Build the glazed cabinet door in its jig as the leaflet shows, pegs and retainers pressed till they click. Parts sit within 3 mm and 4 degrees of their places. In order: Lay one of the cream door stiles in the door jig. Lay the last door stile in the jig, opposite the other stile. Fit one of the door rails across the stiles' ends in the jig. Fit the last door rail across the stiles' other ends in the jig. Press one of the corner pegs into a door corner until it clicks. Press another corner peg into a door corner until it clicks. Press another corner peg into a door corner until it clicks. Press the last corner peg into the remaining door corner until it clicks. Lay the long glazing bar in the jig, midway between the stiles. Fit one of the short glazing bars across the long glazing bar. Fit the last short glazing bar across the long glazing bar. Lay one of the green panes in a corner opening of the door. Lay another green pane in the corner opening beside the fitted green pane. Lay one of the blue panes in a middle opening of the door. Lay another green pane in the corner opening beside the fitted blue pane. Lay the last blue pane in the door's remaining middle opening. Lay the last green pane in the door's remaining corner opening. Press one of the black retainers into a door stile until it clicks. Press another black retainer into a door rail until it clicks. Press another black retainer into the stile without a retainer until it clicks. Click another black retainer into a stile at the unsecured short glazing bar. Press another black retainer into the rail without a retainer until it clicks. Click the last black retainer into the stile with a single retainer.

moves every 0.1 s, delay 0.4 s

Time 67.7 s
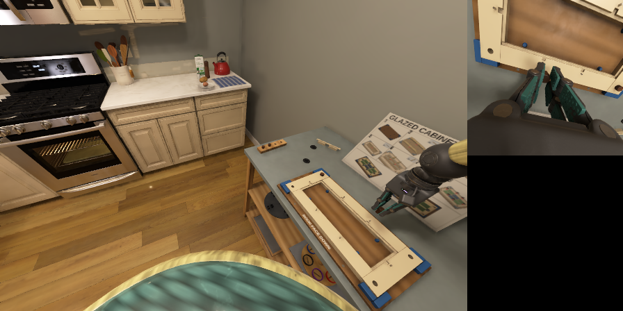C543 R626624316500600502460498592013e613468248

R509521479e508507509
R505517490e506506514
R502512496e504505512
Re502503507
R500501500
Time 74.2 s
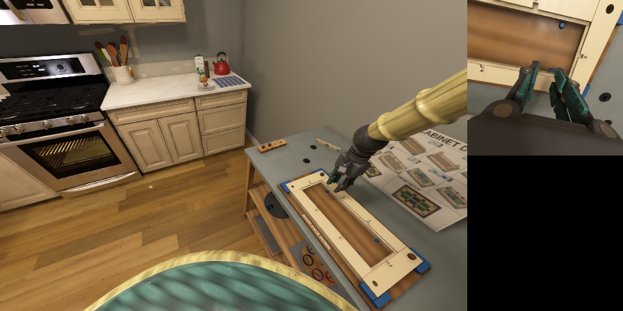C543 R600630351500600500471500596030e596473280

R468500553501503500500
R468500552501504500500
R468501552501504500500e475521529
R468500552501503500500e474523529
R467500553501503500500e475525529
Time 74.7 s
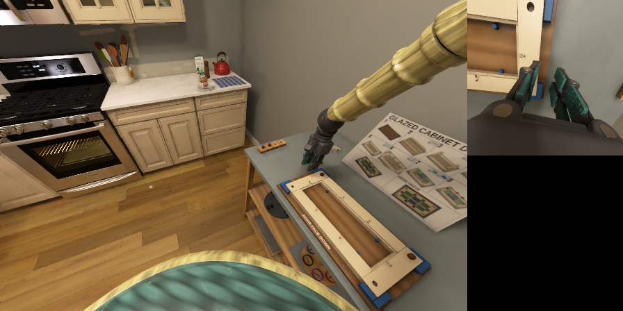C543 R582630380500600500477500597030e584481298

R468500552501503500500e477527528
R469502551e478530528
R471504549501502500500e479532526
R473506544e481532524
R478509534e486528520
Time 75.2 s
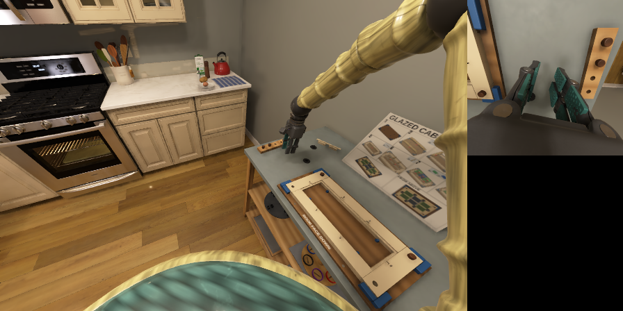C543 R562630411500600500484500599030e568496317

R486511523e490522514
R493510513e495515509
R497508506e498508505
R500504502e500502501
hold
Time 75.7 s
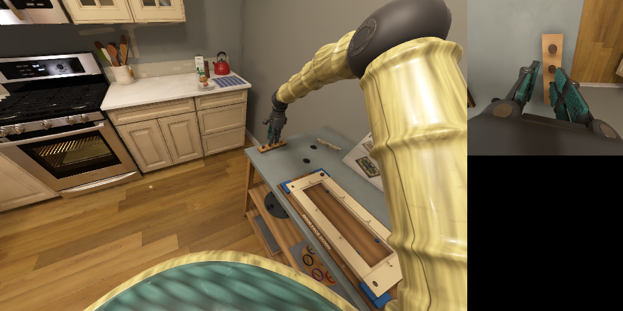C543 R549634431500600499486500599030e559513329

hold
hold
hold
R500506500
R500511500
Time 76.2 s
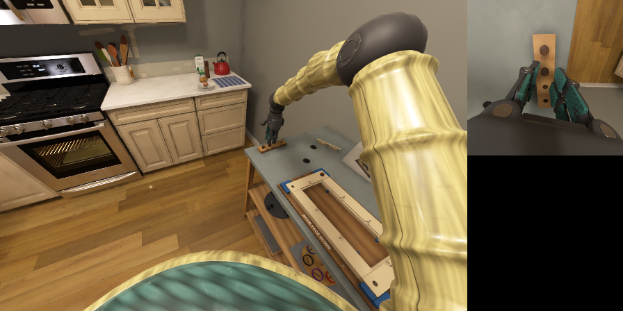C543 R549636433500600500486500599030e558515331

R500514500
R500513500
R500510499
R500507500
hold
hold
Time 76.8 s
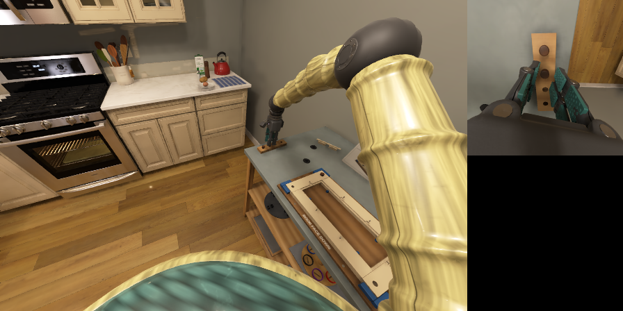C543 R549641433500600500486500599030e558518332

R500500499500500500470
hold
hold
hold
hold
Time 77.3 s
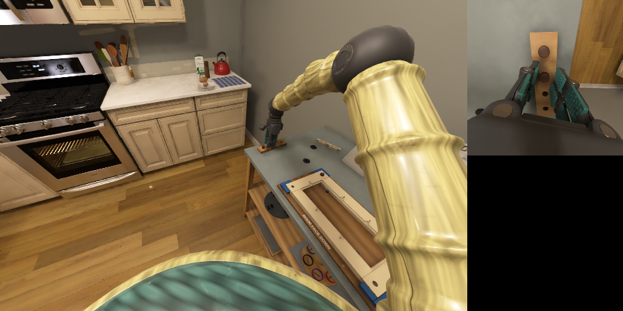C543 R549643433500600500486500599030e558519333

hold
R499492500
R500482499
R501471493
R503465484
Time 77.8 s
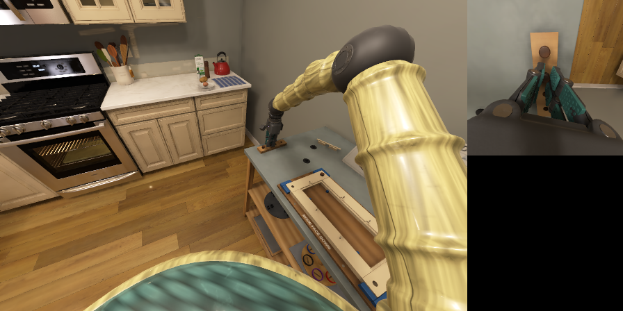C543 R549643433500600500486500599013e558519333

R505468469
R508476456
R509486449e506459469
R510492446e505463470
R510497445e507468471
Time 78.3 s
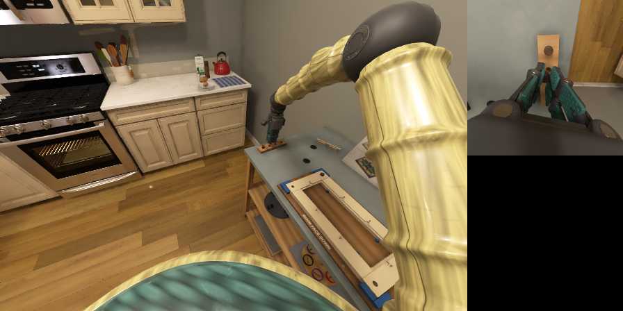C543 R550631428500600501486499599013e560505325

R510499445e508471472
R509500445e507474473
R509500445e506475473
R509501446e506478473
R510503447e506480475
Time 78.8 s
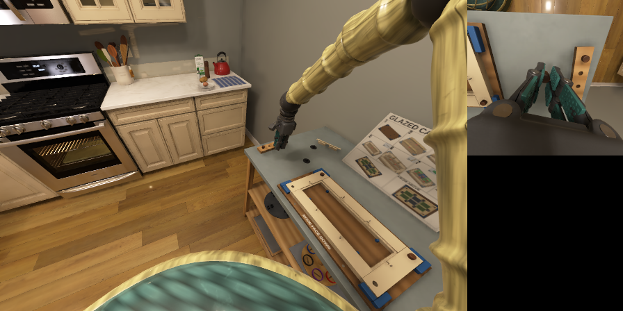C543 R554625403500600501486499599013e563489312

R509508448e505484479
R508513452e504489485
R506517463e503496494
R504519477e501502503
R502517489e500505507
